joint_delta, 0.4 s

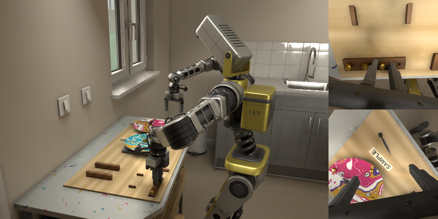R joints 112 47 -123 99 -77 72 -27, 458 -243 140, 0 0 -100, -96 28 0, 110. L joints 81 90 -113 136 66 -68 -131, 251 326 30, 0 0 -100, -3 -100 0, 24. Torso joints 430. Base. Camera -228 1180 651, 45 -84 -30, -88 -47 1

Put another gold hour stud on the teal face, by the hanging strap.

L500500500500500500500476 B500500500
